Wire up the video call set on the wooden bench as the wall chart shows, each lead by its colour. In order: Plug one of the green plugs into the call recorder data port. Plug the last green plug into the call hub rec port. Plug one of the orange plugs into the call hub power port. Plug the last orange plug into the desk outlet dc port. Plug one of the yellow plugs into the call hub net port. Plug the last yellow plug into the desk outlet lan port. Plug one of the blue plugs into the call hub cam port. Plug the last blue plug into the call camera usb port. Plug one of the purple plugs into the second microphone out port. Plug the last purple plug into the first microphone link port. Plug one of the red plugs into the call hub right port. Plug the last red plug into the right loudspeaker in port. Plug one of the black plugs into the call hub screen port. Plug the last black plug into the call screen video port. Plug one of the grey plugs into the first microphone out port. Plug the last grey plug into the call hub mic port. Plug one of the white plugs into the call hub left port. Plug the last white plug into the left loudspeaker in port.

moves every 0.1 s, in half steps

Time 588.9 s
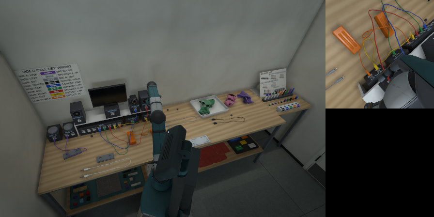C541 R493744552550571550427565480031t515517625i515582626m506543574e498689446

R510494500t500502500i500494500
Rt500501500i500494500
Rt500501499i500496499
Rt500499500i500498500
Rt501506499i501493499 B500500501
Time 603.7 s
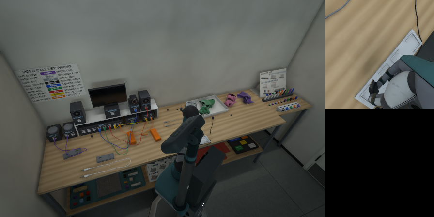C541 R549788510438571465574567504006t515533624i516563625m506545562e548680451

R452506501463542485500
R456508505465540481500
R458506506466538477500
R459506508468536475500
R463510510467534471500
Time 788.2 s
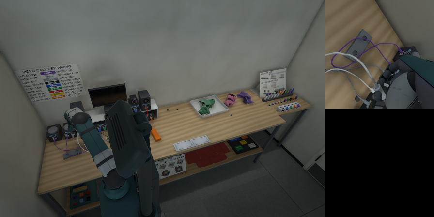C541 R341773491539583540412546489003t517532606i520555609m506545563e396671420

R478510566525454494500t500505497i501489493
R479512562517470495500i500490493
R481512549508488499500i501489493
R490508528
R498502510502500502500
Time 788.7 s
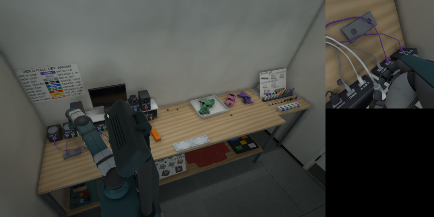C541 R335775507528575560419552473002t517533607i520556609m506545563e394682425

Rt500503497i500490494
Rt500499498i499493495
Rt500498499i499494496
Rt500499499i501493496
hold
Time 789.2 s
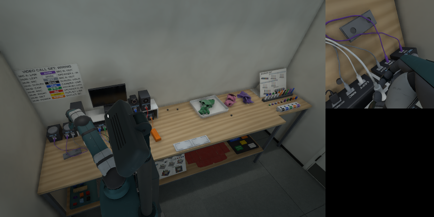C541 R335775508527574561419552473004t517530606i519555608m506545563e394682425

hold
R500502502
R499502506
R499502508
R499502508
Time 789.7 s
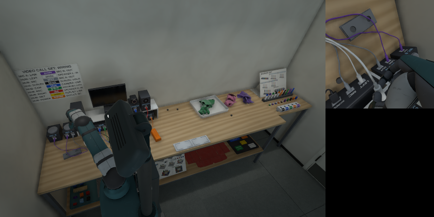C541 R335776509527574561419552473005t517530606i519554608m506545563e394683425

R499500506
hold
hold
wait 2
R498500502
R497500505
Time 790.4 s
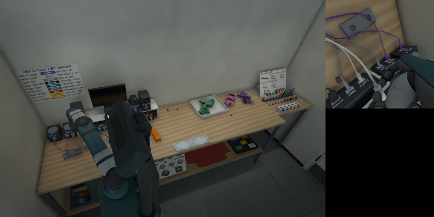C541 R335776510527574561419552474005t517530606i519554608m506545563e393684426

R497500505
R499500504
R499498504500500500500
R497496507
R497496505
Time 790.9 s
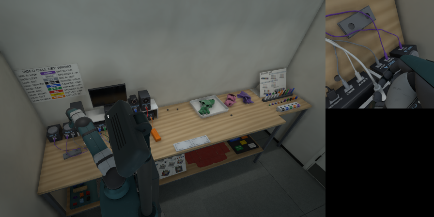C541 R334776511528574561419552474005t517530606i519554608m506545563e393686426

R498498502
R498498502
hold
hold
hold
Rt500504498i501493496
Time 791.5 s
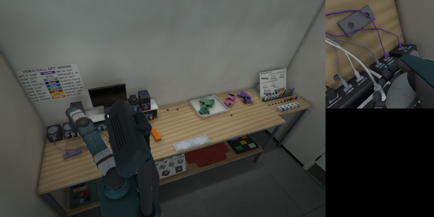C541 R334775512528574561419552474005t517530606i519554608m506545563e393687426

R498498502502498500500t501506497i502492495
R497498505504496501500
R497498507506496501500i502491494
R497500509506496501500t499503497i501490494
R496500511504496501500
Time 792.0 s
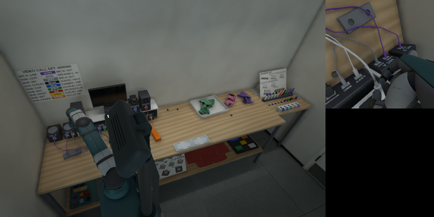C541 R333775513525572565419552473003t519532606i519556609m506545563e393686426

R494498513504498501500t499505497i502488493
R494498515t499507496i502487492
R496500515t499509495i503485491
R494498515t499510493i503484489
R493498517t500512493i504482488
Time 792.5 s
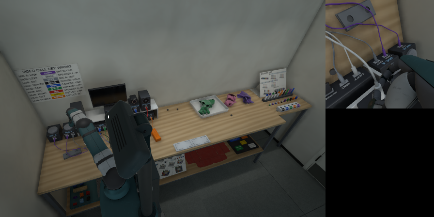C541 R333775515524571566419552473003t519533606i520555609m506545563e393689427

R493500519t499513492i503482487
R493498519i503483488
R493498519t499513492
R493498521
R493498521500502502500
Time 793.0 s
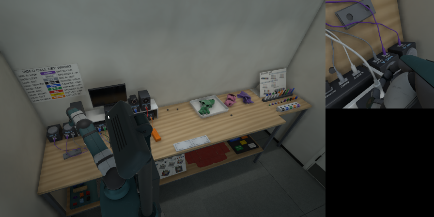C541 R332775516524571566419553473002t523533605i519556609m506545563e393691428

R493498519
hold
hold
R497500509t498508496i502489493
R500500502500500500500t499501499i500498499
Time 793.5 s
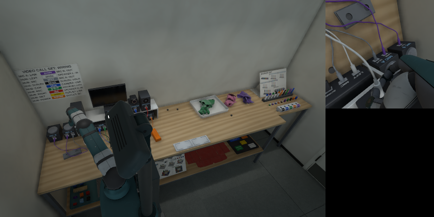C541 R332775516524571566419552473002t523533605i519556609m506545563e393691428

R500502500t500498501i500501500
Rt500495502i500503500
R498502500t499492500i499510499m500499502
R500502500500500500500t496492500i499510499m500499505
R505500491504498501500t495495500i499506499m500498507
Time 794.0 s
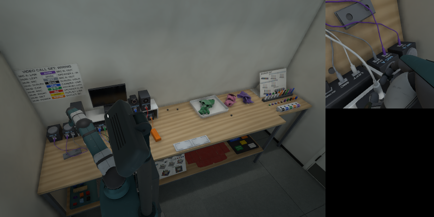C541 R332775516524571566419552473016t521524606i518566608m506544566e393691428

R509498482507494503500t496502501m500499507
R511500476509494503500t498504501i500499500m500500506
R513500476509494503500t499504500
R513500478509494503500
R511500480509494503500m500500501
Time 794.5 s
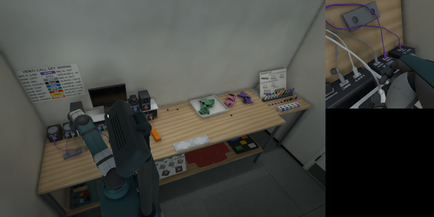C541 R335775511518566573419552472012t518528607i518566608m506544573e395679424

R508500487
hold
R500500500500500500500
hold
Rt500504500i500495500
hold
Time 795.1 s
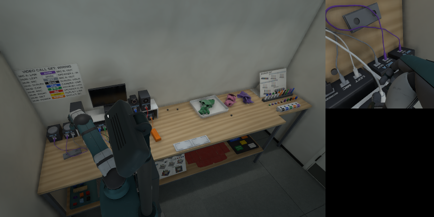C541 R335775509517565574419552472009t517530607i518563608m506543574e395677423

Rt500504500i501495500
Ri501494500
Rt500502500
Rt500502500i500494500
Rt500503500i500494500
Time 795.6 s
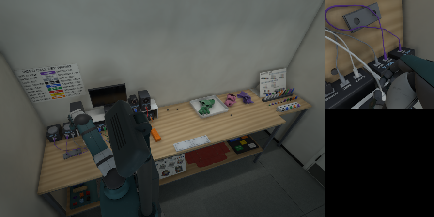C541 R335775509517565574419552472000t517534607i519555608m506543574e395677423

Rt500503500i501495499
Rt500503500i501494499
Rt500503500i501495498
Rt500504500
Rt500500499i500499499
Rt500503498i501496497m500500499
Rt500506496i501493495m500500497
Rt501508496i502492495
Rm500500497
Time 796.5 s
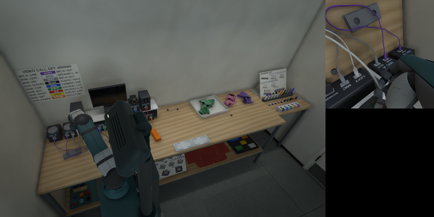C541 R335775510517565574419552472000t518537606i519551608m507544571e395677423

Rm500500497
Rm500500497
Rm500500497
Rm500500497
R498500502m500500497
R497498507m500500497
R495498509t500506497i501493496m500500497
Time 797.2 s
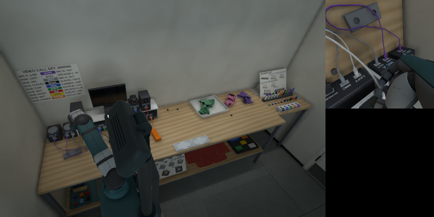C541 R335775510517565574419552472000t518537606i519551608m507544566e395678424

R496496511t500504499i501495498m500501498
R494496515i501496498m500501501
R494498517t500505499i501495498
R493498519t500505498i501495497
R493498519t500506498i501494497
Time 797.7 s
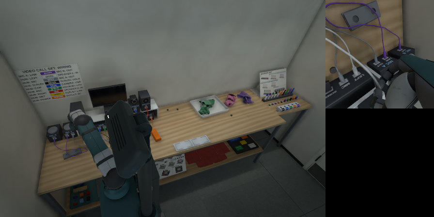C541 R334775511517565574420553472000t518537606i520551607m507545565e395679424

R495498519
R494498517t500507498i501493497m500500499
R494498517t500507497i500493496
R494498515m500500498
Ri497495497
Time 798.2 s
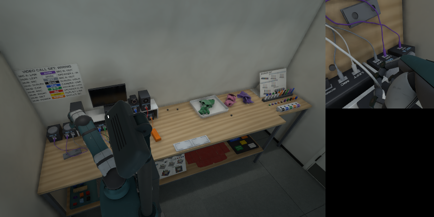C541 R334775513518565574420553472000t519537605i524550606m507545564e394681425

R496498511500502502500
hold
R496498511500500500500i497494498
hold
hold
R499500504
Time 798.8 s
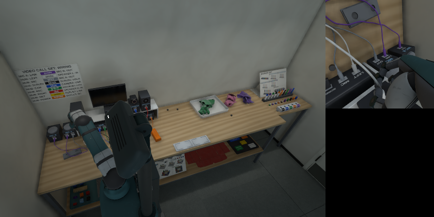C541 R334775513518565574420553473000t519538605i524550606m507545563e395681425

R502500498t499501500i496499499m500500502
Rt498493501i495510501m500499507
Rt498488502i495518501
Rt499487502i498518501m499500506
R500500498i498512500m499500506
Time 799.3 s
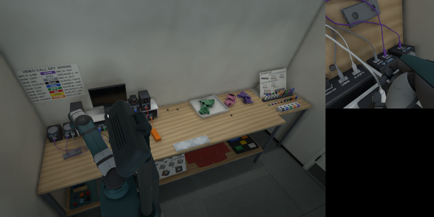C541 R334775513518565574419552473013t517527607i518566608m506544570e395680425

R497500496t500496500i499504500
R497496496i499501500
R496486486500498500500
R496472474500496500500
R509464468502494498500
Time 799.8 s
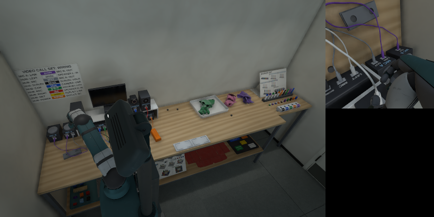C541 R333772510517565574420552472019t517523607i517571608m506544574e395677423

R528462473504494497500
R556468483508494497500
R578478492510496497500
R589494501511496494500
R588508507511496494500
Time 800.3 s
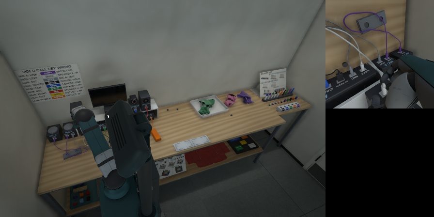C541 R346765506514560579422556471019t517523607i517571608m506544574e403663419

R578518510509498495500
R562518511508500497500
R537512506504500497500
hold
hold
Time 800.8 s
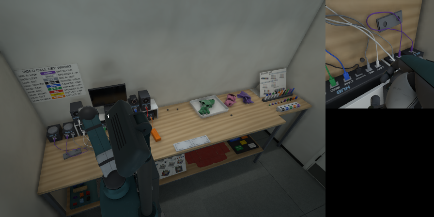C541 R361768508515554583425561474019t517523607i517571608m506544574e408660420

hold
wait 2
Rt500498504i499503506
Rt501489513i498514515
Rt502477517i498527516
Rt498470511i500529508
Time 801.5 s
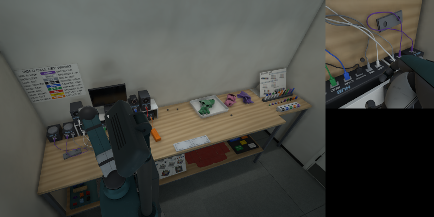C541 R361768508515554583425561474038t518512620i514587623m506544575e408660420

Rt498476503
Rt498488500
Rt499495499
Ri500501500
hold
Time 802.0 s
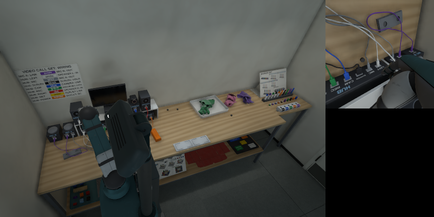C541 R361768508515554583425561474071t516488623i515605624m506544575e408660420

hold
Rt500507502i500494502
Rt500513502i500488502
Rt500512501i500488501
Rt500509500i500489500
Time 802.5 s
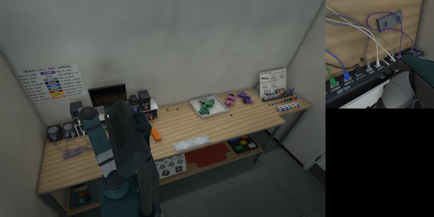C541 R361768508515554583425561474054t515500625i515594626m506544575e408660420

Rt500507499i500490499
Rt500509500i500489500
Rt500511500i500488500
Rt500511500i500488500
Rt500510500i500488500
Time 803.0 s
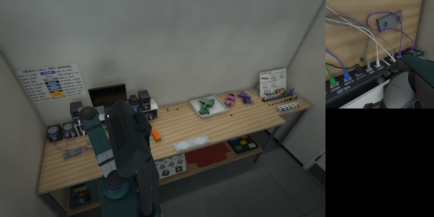C541 R361768508515554583425561474029t515515625i515575625m506544575e408660420

Rt500509500i500488500
Rt500509500i500495500
Ri500498500
Rt500503499i500494499m500500499
Rt500504500i500497500m501500500
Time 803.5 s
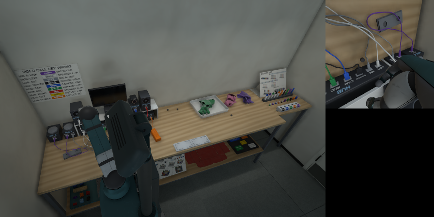C541 R361768508515554583425561474014t516525624i516565625m506544574e408660420

Rt500504499i500497499
Rt500509498i500494498m500500498
Rt500501500i500499500m499500500
Rt500504499i500496499m500500499
R500504500t499496501i499504501m500500501
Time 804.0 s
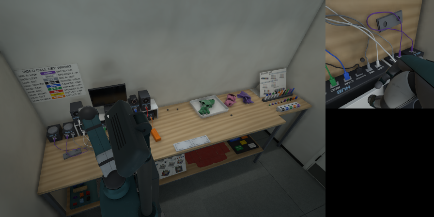C541 R361768508515554583425561474007t516530624i516562624m506543573e408660420

R496520503t499498501
R491538505t500497501
R489548506
R489550506
R489548506500498500500
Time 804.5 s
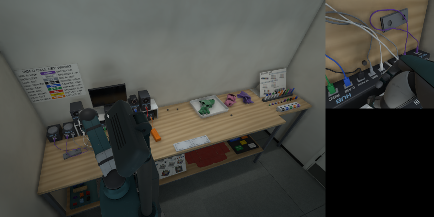C541 R359779510515554583425561474011t515528624i515565625m506544574e405667424

R488550504
R486550504
R487548506
R491544505
R493540505
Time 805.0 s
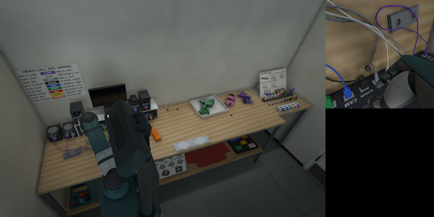C541 R356790511515554583425561473011t515528624i515565625m506544574e401677428

R495538505
R495536505
R495536507
R495536507
R497532507
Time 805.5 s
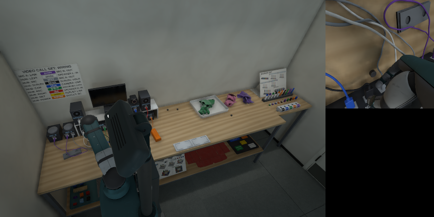C541 R355801513515555583425561473011t515528624i515565625m506544574e399686431

R497528507
R497524507
R499522504
R499520504
R499520504
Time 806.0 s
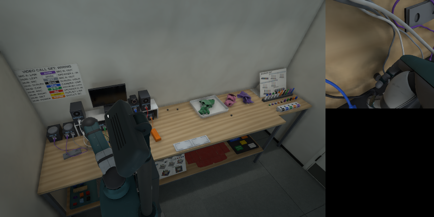C541 R355807515515554583425561473011t515528624i515565625m506544574e399692433

R499514504
hold
hold
hold
R498498502t500505500i501496500
R499498504
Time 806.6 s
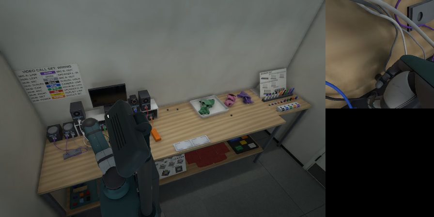C541 R354808516515554583425561473010t515529624i515564625m506544574e398694433

Rt499505500i500496500
Rt500505500i500496500
Rt500504500i500496500
Rt500505500i500496500
Rt500505500i501496500
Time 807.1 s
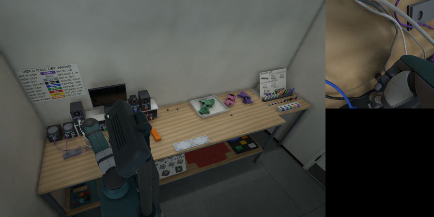C541 R354808516515554583425561473000t515536624i516558625m506544574e398695433

Rt500505500i501496500
Rt500502500i501496500
Rt500504499i500497499
Rt501509497i501492497m500500498
Rt500510497i501492497m500500497
Rm500500497
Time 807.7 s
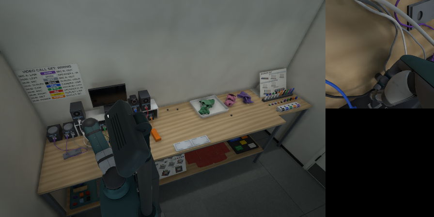C541 R354808516515554583425561473000t515539625i516555625m506544572e398695433

Ri501491497m500500497
Rm500500497
Rm500500497
Rm500500497
hold
R500500502m500500497
R503500506500502500500
R503500508
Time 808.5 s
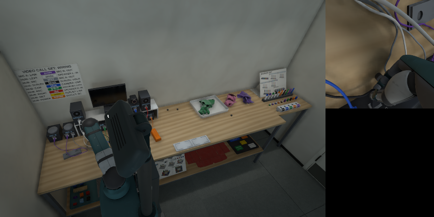C541 R354808516515554583425561474000t515540625i516555626m506544566e398695433

R501498508t501510497i502490497m500501498
R500498510t501512496i502489496m500501498
R498498512t501513496i502488496
R498500512t501514495i502487495m500500499
R496500515
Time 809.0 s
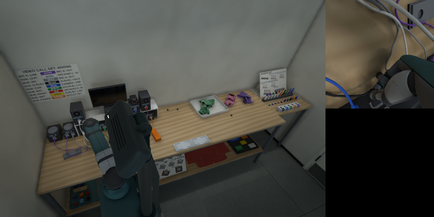C541 R355808517515555582425561474000t516540625i517555626m506545563e399695433

R494498517t500513495
hold
R494498515
hold
hold
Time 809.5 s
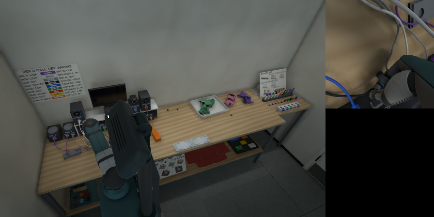C541 R355809517516555582425561474000t518540625i517554625m506545563e399696434

R495498509
R497498505
R498498500
R500498498
R500500498
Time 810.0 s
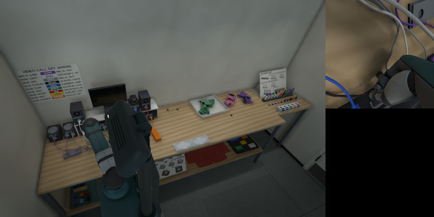C541 R355808517515554582425561474000t517540625i517555626m506545563e399695433

R500500498
R499500496
hold
Rt500510497i501491497
Rt500511497i501490497
Rt500513496i501489496
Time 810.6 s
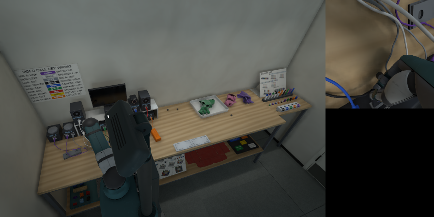C541 R355808517515554583425561474000t516539625i517555626m506545563e399695433

Rt500509497i501492497
Rt500508498i501494498m500500501
R500500498m500500502
R501500496
R501500496
R501500494t500509497i501492497
Rt500510497i501491497
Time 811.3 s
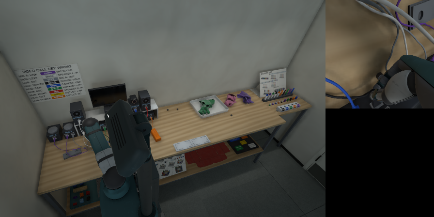C541 R355808516515554583425561474000t515540625i517555626m506545565e399694433

R501500496t501511496i502490497m500500499
Rt501512495i502489496
Rt501514495i502488496m500500498
Ri501488495
hold
Ri502489496
R500500498t501503498i500499499m500500502
R500500500t500483500i499518501m500499504
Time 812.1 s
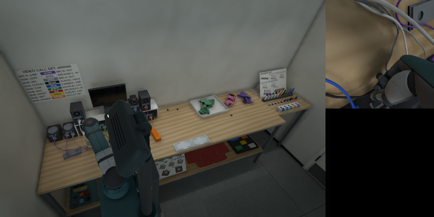C541 R355808516515554583425561474000t515539625i516553625m506545563e399694433

R500500500t500472500i498531500m500497508
Rt501469500i499528500m500499508
Rt501481499i500517499m500500506
R500498500m500501504
R501484494t500498500i500503500
